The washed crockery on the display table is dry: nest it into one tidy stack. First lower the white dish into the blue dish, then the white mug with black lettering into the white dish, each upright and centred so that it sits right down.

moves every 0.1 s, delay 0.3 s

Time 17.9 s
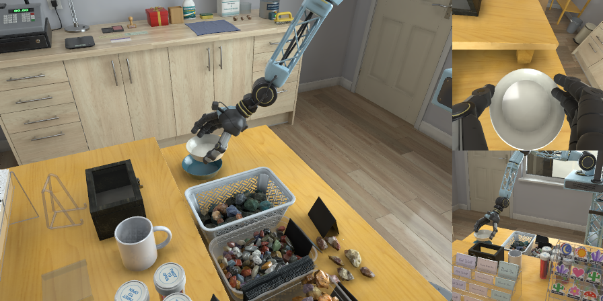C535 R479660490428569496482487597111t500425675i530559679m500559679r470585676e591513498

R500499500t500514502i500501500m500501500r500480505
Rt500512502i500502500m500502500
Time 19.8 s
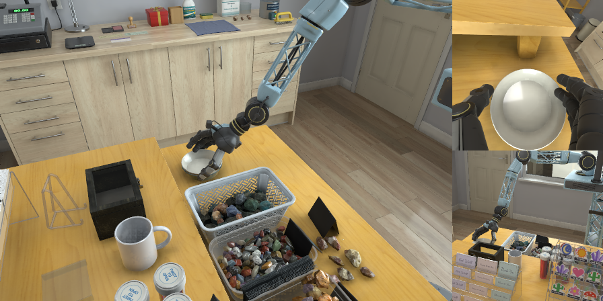C535 R476676489428569496483488598126t500419675i530568679m500568679r470592676e587530496

R500499500i500507500m500507500r500499501
Ri500507499m500507499
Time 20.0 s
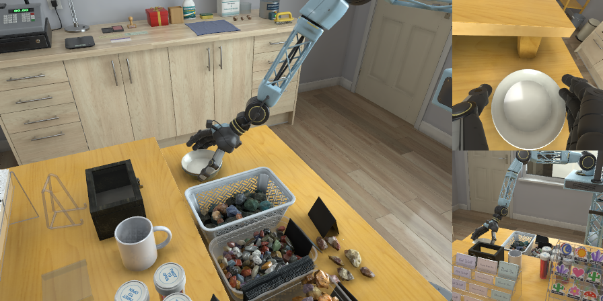C535 R476676489428569496483488598139t500415676i530577679m500577679r470593677e587530496

Rr500499500
R501498500
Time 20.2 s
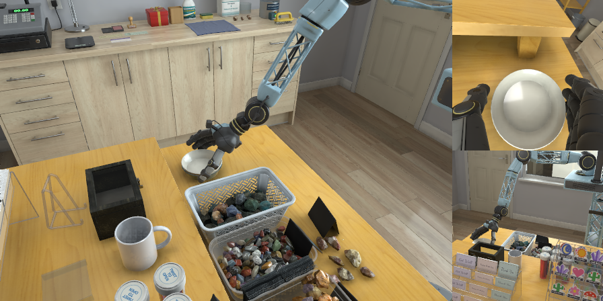C535 R476676489428569496483488598147t500411676i530582679m500582679r470592678e587530496

R503489500r500499500
R505478498
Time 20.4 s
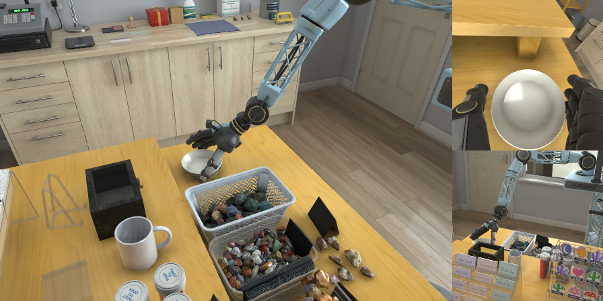C535 R476676489428569496483488598152t500408676i530588678m500588679r470592678e587530496

R507465491499500501500e502465498
R508458482t500502500i500498500m500498500r500498500e502458495
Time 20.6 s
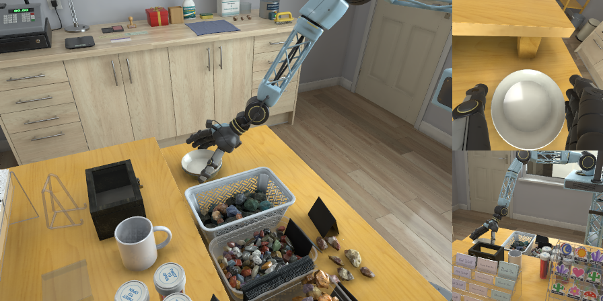C535 R476675489428569496483488598152t500407676i530591678m500590678r470591678e587530496

R506458473499499500500t500505500i500494500m500495500r500495500e498456488
R504462463499499500500t500508500i500491500m500492500r500492500e493457480
